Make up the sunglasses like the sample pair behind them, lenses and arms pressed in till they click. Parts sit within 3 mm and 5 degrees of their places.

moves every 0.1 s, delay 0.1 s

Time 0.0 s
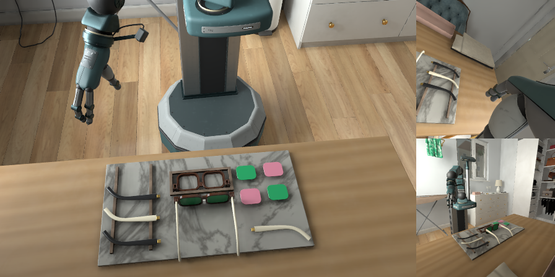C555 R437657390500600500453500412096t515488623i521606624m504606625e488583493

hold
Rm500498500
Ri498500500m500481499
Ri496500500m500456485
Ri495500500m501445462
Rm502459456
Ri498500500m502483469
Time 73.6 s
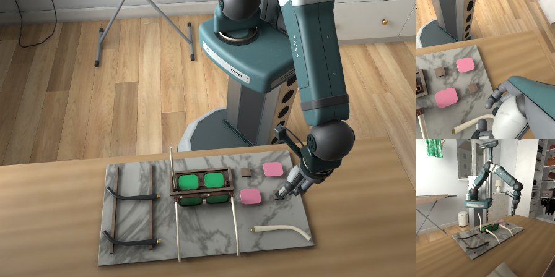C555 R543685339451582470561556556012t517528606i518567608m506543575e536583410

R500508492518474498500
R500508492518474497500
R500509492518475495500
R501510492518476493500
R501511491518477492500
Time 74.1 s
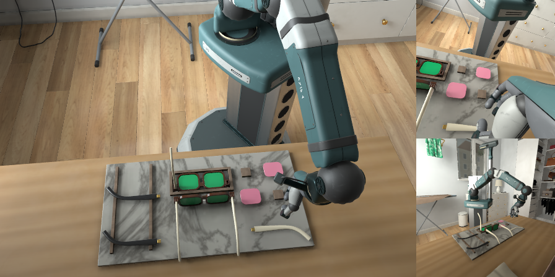C555 R543689335467592478531532589012t517528606i518567608m506543575e538597399

R501513491518479491500
R500517493515483491500
R500520495512487493500
R501519497506493496500
R501517499
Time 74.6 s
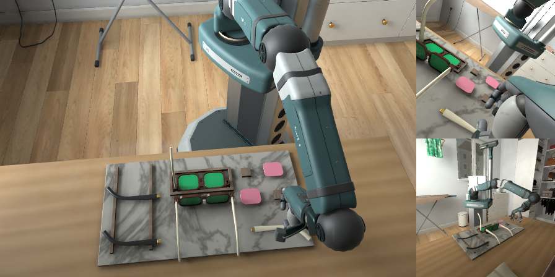C555 R543698332487599500498500600012t517528606i518567608m506543575e538624388

R501510501500500500500
hold
hold
hold
R500505500t501502500i500499500
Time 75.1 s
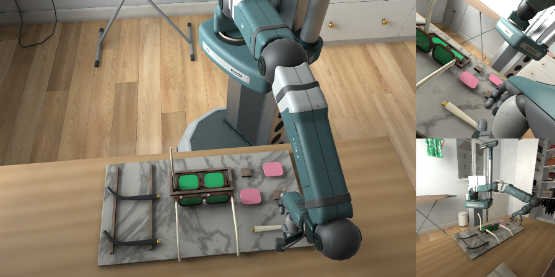C555 R544702332487599500498500600012t517528606i518567608m506543575e539626388

R500511499t500502500i500497499m500500499
R500515499t500503500i500497500
R500515499t500501499i500498499
R500514500t500501500i500499500
R500511500i500498500
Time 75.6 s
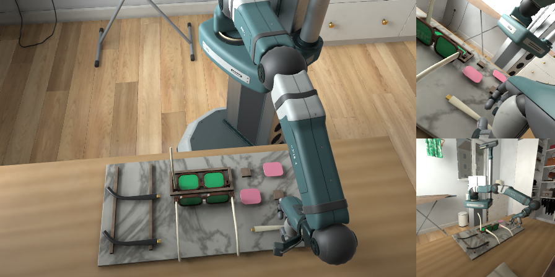C555 R544709332487599500498500600008t517530606i518564607m506543574e539631387

R500509500t500500501i500500501m500500501
R500507500t500501499i500498499m500501500
Rt500501500i500499500m500500501
Ri500499500
Ri500501500
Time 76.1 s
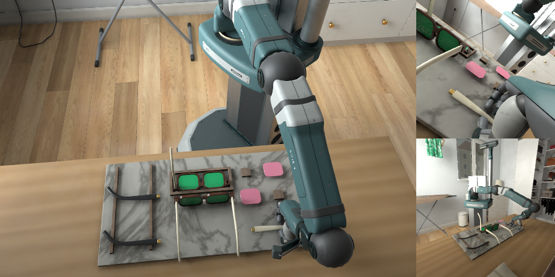C555 R544712332487599500498500600007t517531606i518563608m506543574e539634387

hold
R500500500t500504500i500495500
Rt500504500i500495500
Rt500504500i500495500
Ri500495500
Ri500495500
Rt500497500i500499500
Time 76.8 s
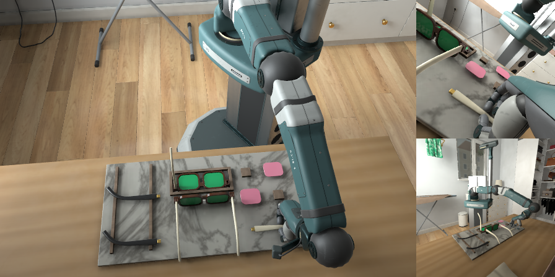C555 R544712332487599500498500600000t517535607i518558608m506543574e539634387

Rt501500498i501498498m500500499
Rt501502498i501498498m500500497
Rt501504498i501496498
Rm500500497
Rm500500497
Rt500504499m500500497
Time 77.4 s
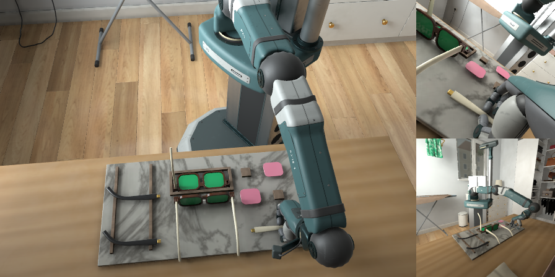C555 R544712332487599500498500600000t518534606i519556608m506543571e539634387

Rm500500497
R500497500m500500497
R499481498499501500500
R498463495496503501500m500500497
R495451487490508503500
